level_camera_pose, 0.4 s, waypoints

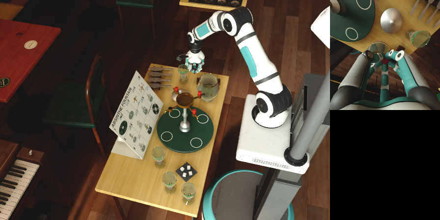R 109 1360 1386, 0 100 1, 59 -1 81, 12, tips 0 -14 146, 14 -5 147, 9 12 146, -8 11 146, -12 -5 146. Base. Camera 1609, -4 78 62, 100 5 0
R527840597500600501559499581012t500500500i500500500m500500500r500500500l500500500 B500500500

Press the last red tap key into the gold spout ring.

R518827574501600500560500580000t500516491i478507485m487482486r513483486l520508487
